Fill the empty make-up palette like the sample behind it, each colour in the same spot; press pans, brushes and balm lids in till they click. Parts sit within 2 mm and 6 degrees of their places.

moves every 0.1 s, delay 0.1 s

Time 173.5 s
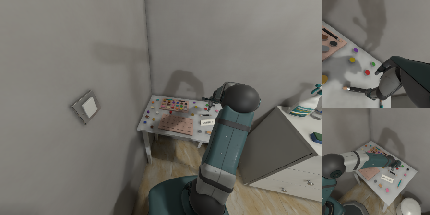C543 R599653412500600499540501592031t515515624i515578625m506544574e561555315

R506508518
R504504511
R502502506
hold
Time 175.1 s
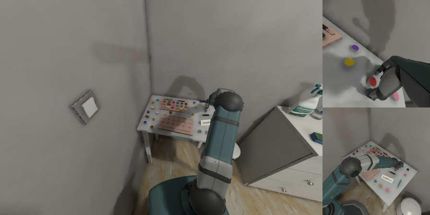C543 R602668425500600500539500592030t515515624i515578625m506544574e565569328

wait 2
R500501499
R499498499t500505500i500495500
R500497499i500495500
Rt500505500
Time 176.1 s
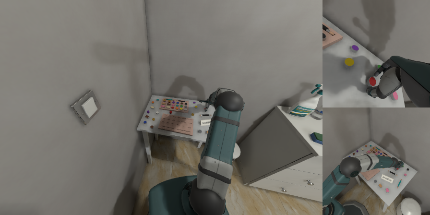C543 R602668425500600500539500592021t515522624i515572625m506543574e565569328

Rt500504500i500496500
Ri500496500
Rt500504500i500496500
Rt500504500i500496500
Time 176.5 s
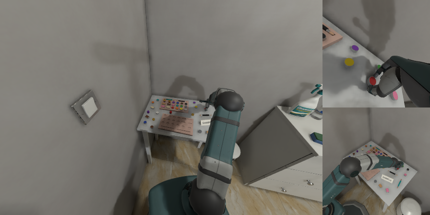C543 R602668425500600500539500592015t516526624i515568625m506543574e565569328

Rt500504500i500496500
Rt500501500i500499500
Rt500504499i501495499m500500499
Rt500508497i501491497m500500497
Rt500510497i501490497
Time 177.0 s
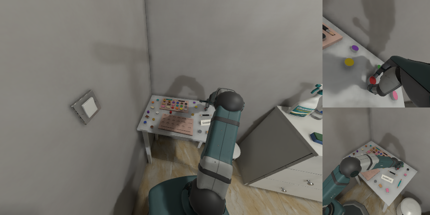C543 R602668425500600500539500592012t516528625i516566626m506543574e565569328

Rt501511497i501490497m500500497
Rm500500497
Rm500500497
Rm500500497
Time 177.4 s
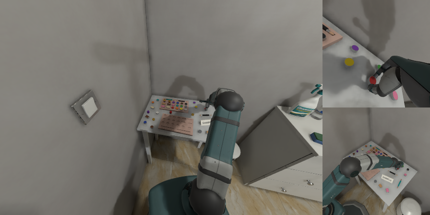C543 R602668425500600500539500592010t515529624i516564625m506544570e565569328

hold
Rm500500497
hold
R500498500
R500492500m500500497
R498485499
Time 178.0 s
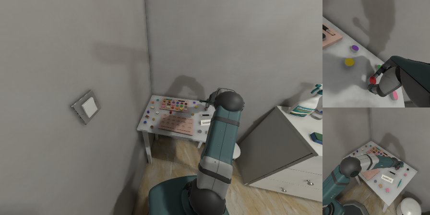C543 R602667425500600500539500592010t515529624i516564625m506544566e565569327

R489484495500498500500
R477486490500497500500m500501499
R465490484500495500500
R456493480500494500500
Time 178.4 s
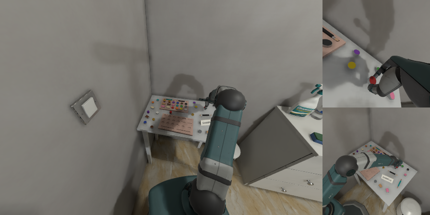C543 R597662423500600500537500593010t515529624i516564625m506544563e562563324

R452495479500493500500
R451497479499493500500
R451498479499493501500
R450499478500492501500
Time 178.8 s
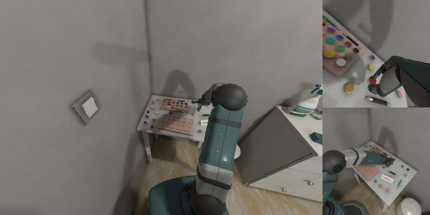C543 R578659414501600500528499596011t515529624i516564625m506545563e554554317

R450500478500492500500
R450501479499491500500
R451503479499491500500
R452504479499491501500
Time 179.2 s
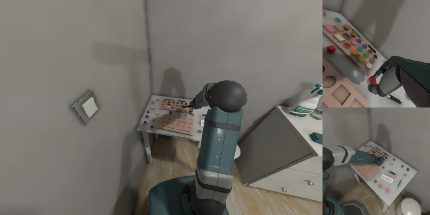C543 R558659405501600501516499599011t515529624i516564625m506545563e546548310

R459504483500493501500
R468504488500494501500
R478504491499496500500
R486503495500497500500
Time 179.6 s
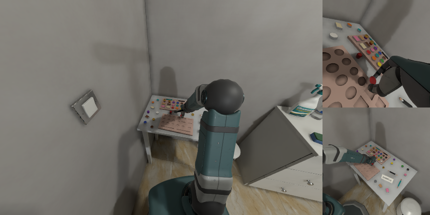C543 R541661397500600500505500600011t515529624i516564625m506545563e540545307

R492502498
R497501499
hold
hold
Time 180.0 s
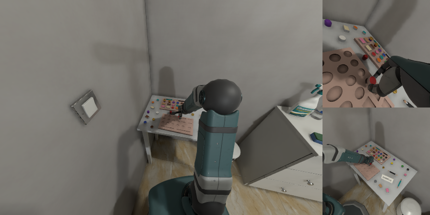C543 R538662395500600500502500600011t515529624i516564625m506545563e539545306

R500503502
R500506503
R500507502
R500505500
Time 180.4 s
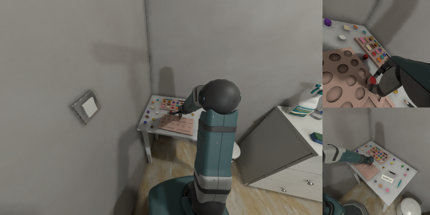C543 R538663396500600500502500600011t515529624i516564625m506545563e539546307

R500504500
R500503500
R500502500
Rt502508498i501493498
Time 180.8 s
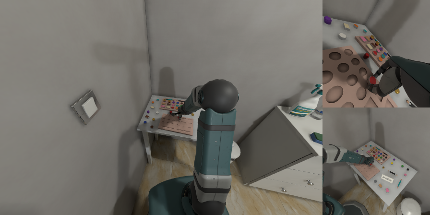C543 R537665396500600500502500600011t515529624i516564625m506545563e539546309

Rt500503500i500498500
Rt500499500i500501500
Rt500497500i500503500
hold
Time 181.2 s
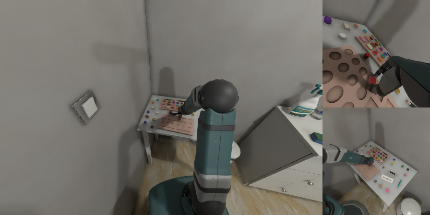C543 R537665396500600500502500600012t515528624i515565625m506545563e539546309

Ri500501500
R500499500t500495500i500504500m500500501
R500494500i500505500m500499505
R500490500m500498507
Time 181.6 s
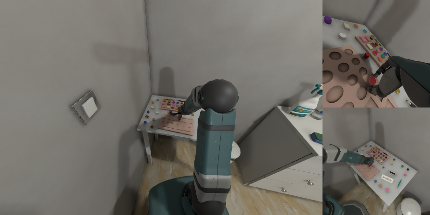C543 R537665396500600500502500600016t515525624i515568625m506545563e539546309

R500492500m500498508
R500497500m500500506
Rm500501504
Rm500501503
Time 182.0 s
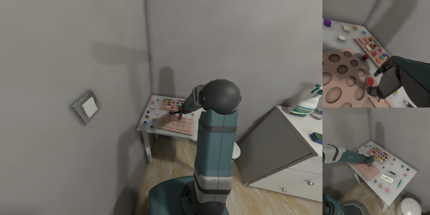C543 R537662396500600500502500600020t515522624i515572625m506543571e539545307

R498499501t500501500
R490494504500498500500t500500501
R479490508500495500500
R465491513500493500500t500499500
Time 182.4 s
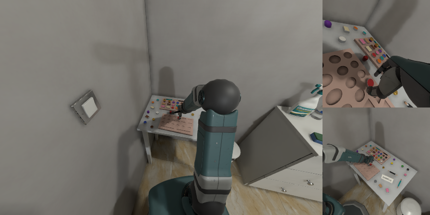C543 R536661397500600500501500600021t515522624i515572625m506543574e539545307

R456494516500491500500
R452498517500491500500
R451500517500491500500
R450502517500491500500
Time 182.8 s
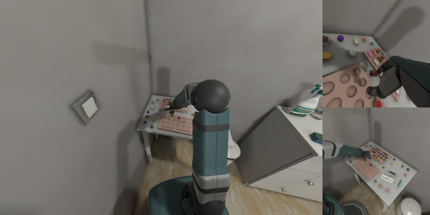C543 R519658403500600500489500599022t515521624i515572625m506543574e533547309

R451504517500492500500
R460506514500494501500
R470506510501495501500
R480505506
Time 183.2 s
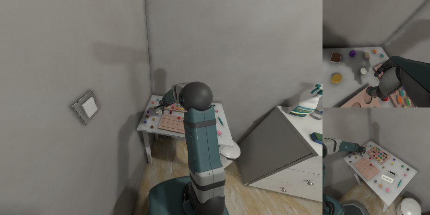C543 R500660410500600499477501597022t515521624i515572625m506543574e526552316

R487505503500498500500
R493503502
hold
hold
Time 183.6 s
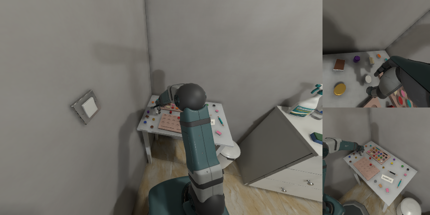C543 R494662412500600500474500597022t515521624i515572625m506543574e524555318

hold
R495504502500499500500
R491508505
R493511504500499500500
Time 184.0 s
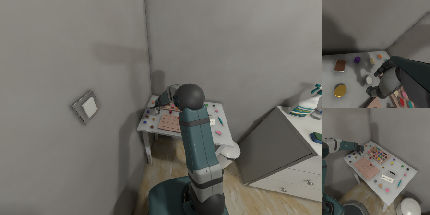C543 R493663413500600500473500596022t515521624i515572625m506543574e523556319

R498511501t500505500i500496500
R500509500
R500505500
R500502500t500504500i500496500
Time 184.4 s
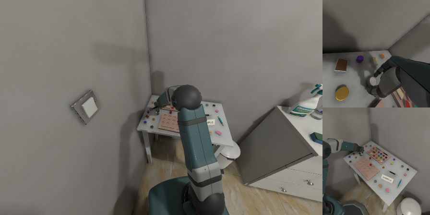C543 R492667414500600500473500596016t515525624i516569625m506543574e522558322

R500501500t500504500
Ri500496500
Rt500501500i500496500
Rt500502499i500498499
Rt500506498i500494498m500500498
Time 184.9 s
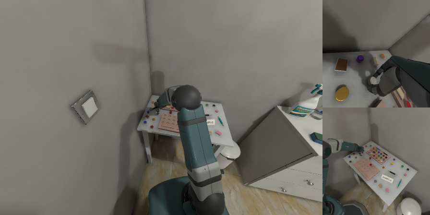C543 R492668414500600500473500596012t515527624i515566626m507543574e522559322

R500499500t501511497i501491497m500500497
R500492499t501510498
R501485499m500500497
R506481496500501500500m500500497
R514482492500502500500m500500497
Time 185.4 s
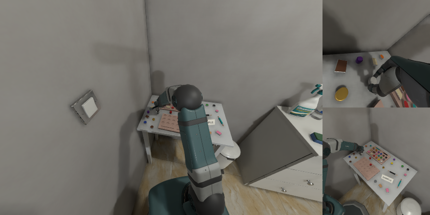C543 R492665413500600500473500596010t515529624i515565625m507544571e522557320

R525488486500504500500m500500497
R533495482500505500500
R531501483500505500500m500500497
R524505487500504500500
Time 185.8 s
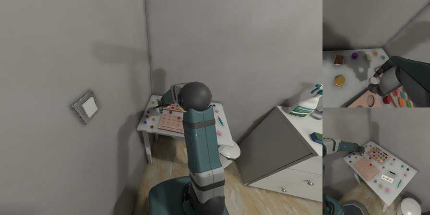C543 R501659408500600500478500597010t515529624i515565625m507544568e527551314

R516506492m500500497
R510505495
R505503498500501500500
Rt500509498m500501498
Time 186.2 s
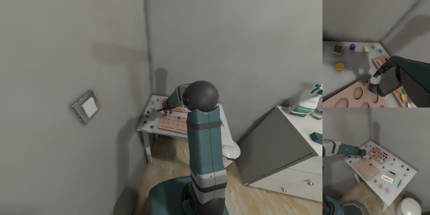C543 R508661404500600500481500598010t515529624i515565625m507544564e529549312

hold
hold
R499503499
R499506499
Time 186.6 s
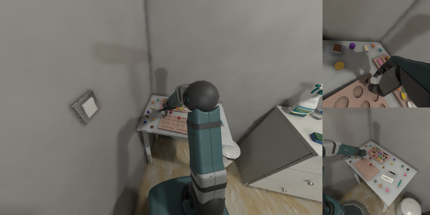C543 R509662404500600500482500598011t515529624i515565625m507545563e529549312

R499506499
R499505500
R500504500
R500503500
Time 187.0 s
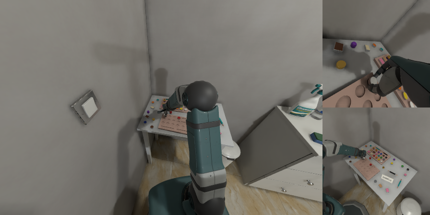C543 R508664403500600500482500598011t515529624i515565625m507545563e529550314

R500502500
Rt501507499i501494499
Rt500502500i500498500
Rt500499500i500501500
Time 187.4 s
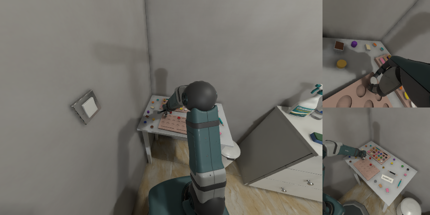C543 R508665403500600500482500598011t515529624i515565625m507545563e529551314

R500500500t500497500i500502500
hold
Rt500499500
R500499500t500495500i500504500m500500501
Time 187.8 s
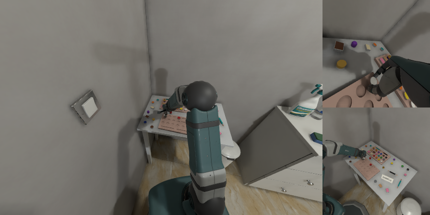C543 R508665403500600500482500598014t515527624i515567625m507545563e529550314

R500494500t500494500m500499505
R500490500i500504500m500498507
R500492500m500498508
Rm499500506
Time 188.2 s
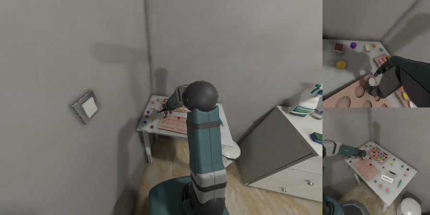C543 R508663403500600500482500598021t515521624i515571625m507544567e529550313

Ri500501500m499501505
hold
R502499500t501501500
R511495504500502500500
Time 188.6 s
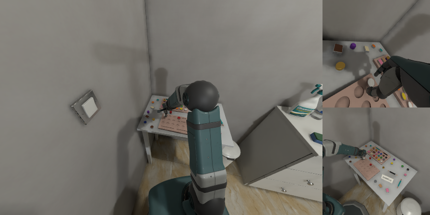C543 R508662403500600500482500598022t515521624i515573625m506543573e529549312

R523492508500504500500i500499500
R536492513500507500500
R544494516500509500500
R548496518500510500500
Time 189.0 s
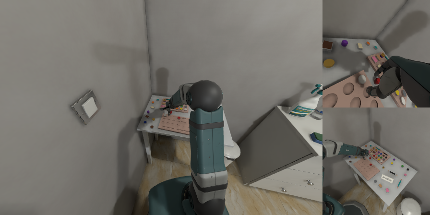C543 R517659407500600500488500599022t515521624i515573625m506544574e532549312

R550498518500509500500
R550499517500509499500
R550499517500509500500
R550500517500509500500
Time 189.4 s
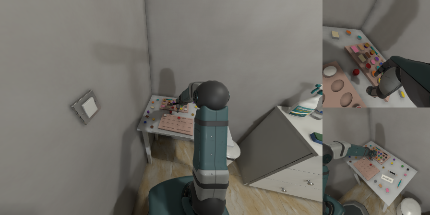C543 R537658414500600500502500600021t515521624i515573625m506544574e539551316

R550501518500508500500
R550501517500508499500
R550502517501508500500
R549503517501508500500
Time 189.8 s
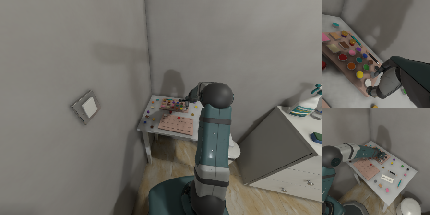C543 R558659422500600499515501599021t515521624i515573625m506544574e547556321

R548505517500507500500
R540505513500506500500
R531505509501504499500
R520504506501502499500
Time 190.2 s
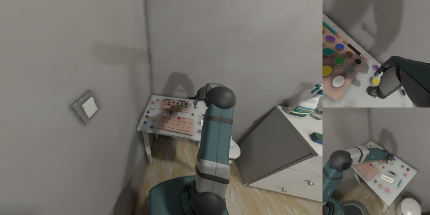C543 R576660428499600499525501597021t515521624i515573625m506544574e554563326

R513504504500502500500
R507503502500501500500
hold
hold
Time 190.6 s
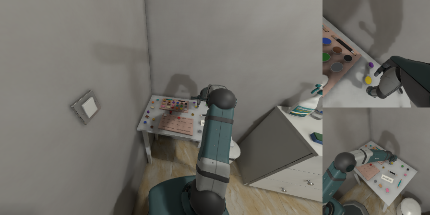C543 R583662430500600500528500596021t515521624i515573625m506544574e557566328

R497503503
R495508506500499500500
R496511505
R498511502t500505500i500496500
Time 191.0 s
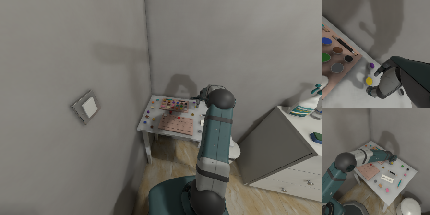C543 R582664432500600500527500596021t515521624i515573625m506544574e557567329

R499508500
R500506500i500496500
Rt500504500i500496500
R500501500t500504500i500496500
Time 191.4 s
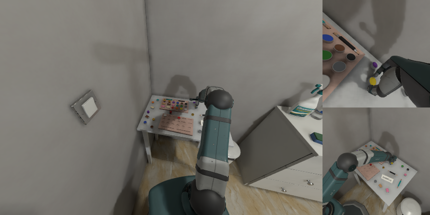C543 R581667432500600500527500596015t516526624i516569625m506544574e557569331

Ri500496500
Rt500504500i500495500
Rt500502499i500497499
Rt500506498i500494498m500500498
R500499500t500510497i501490497m500500497
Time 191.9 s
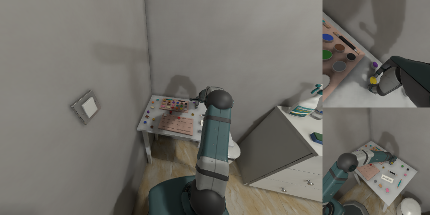C543 R581667432500600500527500596011t516528624i516566625m506544574e557569331

R500492500i501491498
R498485499i501491498m500500497
R490483494500499500500m500500497
R479484490500497500500m500500497
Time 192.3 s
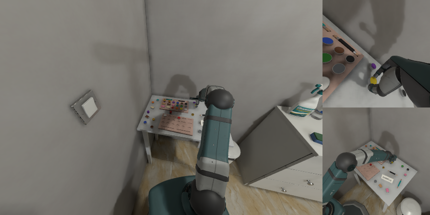C543 R581664432500600500527500596010t515529624i515565625m506544570e556568330

R466487484500495500500m500500497
R457491480500493500500
R452495477500493500500t501510498m500500497
R451497477500492500500
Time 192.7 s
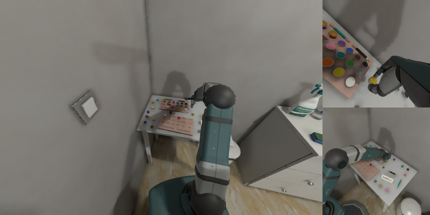C543 R566659425500600500519499598010t515529624i515565625m506544567e551559324

R451498477499492500500m500500497
R451499477499492500500
R450500477499491500500
R450501477500491500500m500501498
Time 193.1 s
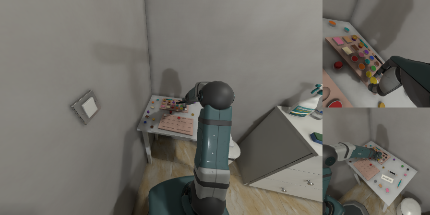C543 R545658414500600500507500600010t515530624i515566625m506544564e543552317

R450503477500491501500
R451505478499491501500
R459505482499492500500
R469505486500494500500
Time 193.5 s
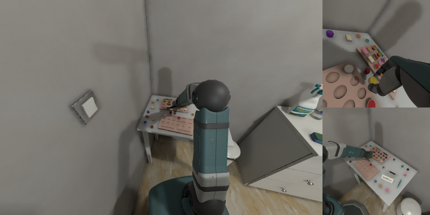C543 R526660405500600500493500600010t515530624i515566625m506545562e536548311

R479505491500496501500
R486504494
R493503497500499500500
R497501499500499500500
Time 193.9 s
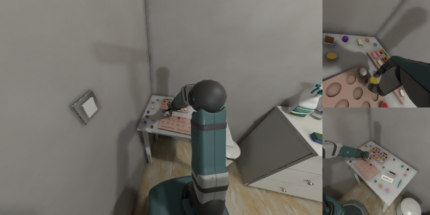C543 R518661401500600500488500599010t515530624i515566625m506545562e533548310

hold
hold
R501503499
R501506499
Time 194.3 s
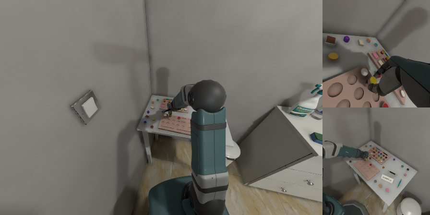C543 R518662401500600500488500599010t515530624i515566625m506545562e533548310

R501506499
R501505499
R501504500
R500504500
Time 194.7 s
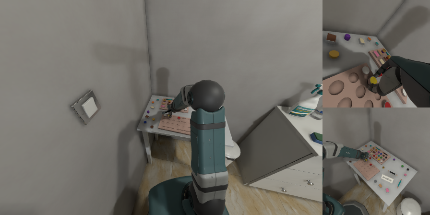C543 R518664401500600500488500599010t515530624i515566625m506545562e533548311

R500503500
Rt500507498i501493498
Rt500502499i500498499
R500500500t500499500i500501500
